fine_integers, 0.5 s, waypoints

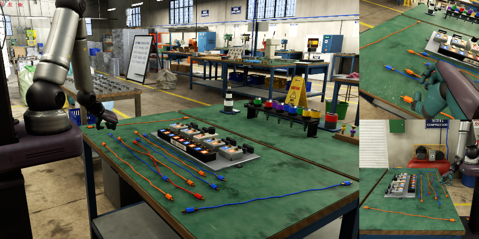R 344 282 87, -3 43 -90, 100 3 -2, 9, tips 17 30 107, 18 64 107, 6 43 75, -10 40 66, -21 39 60. Base. Camera -91 -1014 510, 53 80 -27, 84 -55 0
34395,28179,8662,-19447,-19850,-4130,903,1717,2976,10679,1790,6420,10725,619,4338,7458,-1009,4039,6587,-2078,3913,5961,0,0,0

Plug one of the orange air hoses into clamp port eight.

33675,28362,-268,-19799,-20032,-4221,914,1719,2967,10625,1784,6430,10727,616,4335,7464,-1017,4047,6558,-2125,3945,5953,-10,-7,0
